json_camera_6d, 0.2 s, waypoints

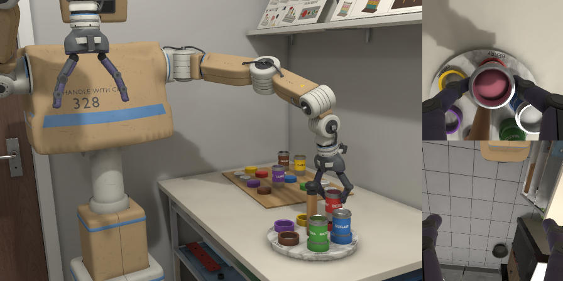R -260 -91 963, 4 98 21, 88 -13 46, 126, tips 0 -74 146, 0 74 147. L 363 167 1305, 22 90 37, 69 12 -71, 42, tips 0 29 146, 0 -30 146. Base. Camera 568, -4 -98 -21
{"right": {"position": [-0.260, -0.091, 0.963], "rotation": [-0.478, -0.163, 0.863, 0.878, -0.134, 0.460], "gripper": 0.126, "thumb": [0.000, -0.074, 0.146], "index": [0.000, 0.074, 0.147]}, "left": {"position": [0.363, 0.167, 1.305], "rotation": [0.687, -0.412, 0.599, 0.692, 0.121, -0.711], "gripper": 0.042, "thumb": [0.000, 0.029, 0.146], "index": [0.000, -0.030, 0.146]}, "base": [0.000, 0.000, 0.000]}

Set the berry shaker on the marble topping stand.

{"right": {"position": [-0.260, -0.091, 0.964], "rotation": [-0.478, -0.162, 0.863, 0.877, -0.135, 0.460], "gripper": 0.126, "thumb": [0.000, -0.074, 0.146], "index": [0.000, 0.074, 0.147]}, "left": {"position": [0.363, 0.173, 1.307], "rotation": [0.687, -0.412, 0.598, 0.692, 0.122, -0.711], "gripper": 0.027, "thumb": [0.000, 0.015, 0.142], "index": [0.000, -0.010, 0.140]}, "base": [0.000, 0.000, 0.000]}
